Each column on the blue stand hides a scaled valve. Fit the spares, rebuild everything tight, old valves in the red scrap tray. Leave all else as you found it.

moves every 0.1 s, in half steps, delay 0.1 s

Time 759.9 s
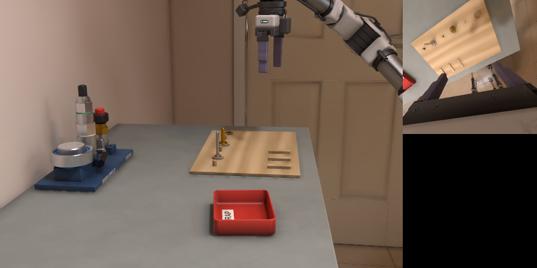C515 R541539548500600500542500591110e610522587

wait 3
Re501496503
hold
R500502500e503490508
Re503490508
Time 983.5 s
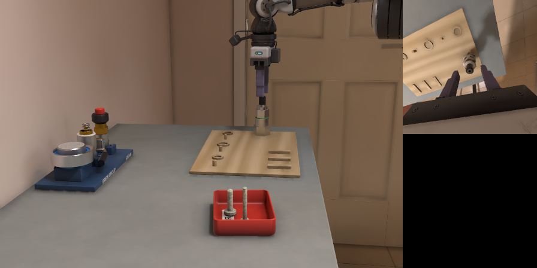C515 R539560574500600500531500595050e629488579

R499562502
R500548500
R500528500
R500514500
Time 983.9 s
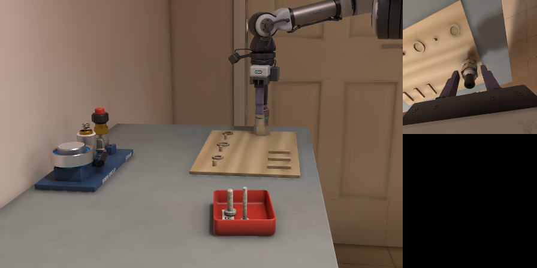C515 R539572574500600500530500595050e628494581

R500504500
hold
R500500500500500500460
R500500500500500500460
R500500500500500500460
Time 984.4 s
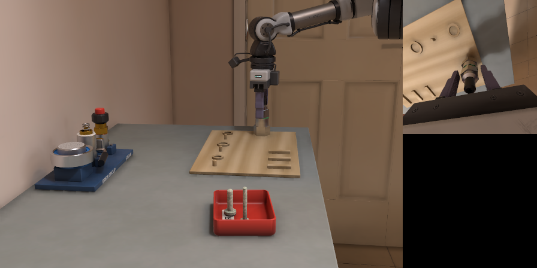C515 R539575574500600500530500595050e628495581

R500500500500500500460
R502500501500500500490
R502500501500500500490
R500498500500500500490
R500484500
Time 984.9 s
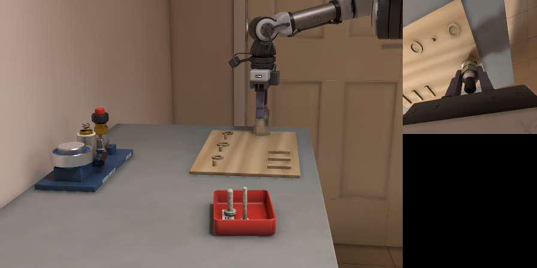C515 R539575574500600500530500595034e628495581

R496466498
R477454487500498500500
R452450470
R424456454
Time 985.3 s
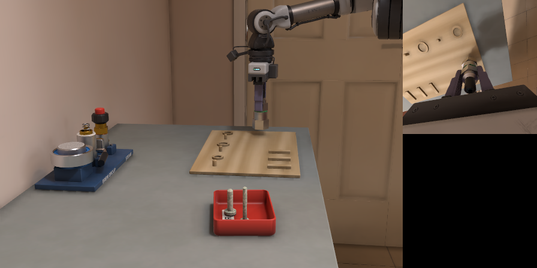C515 R537569572500600500529500596034e627493581

R411464446500498500500
R403470440
R403472440500498500500
R403470440
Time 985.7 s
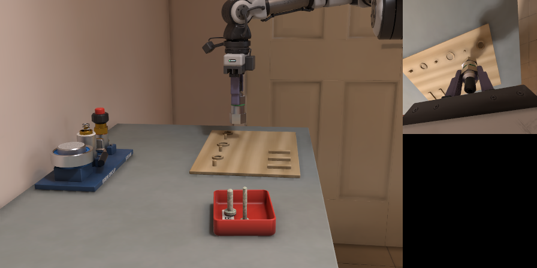C515 R519562561500600500528500596034e609489584

R402472441500498500500
R402472441
R403472440499498502500
R403470440
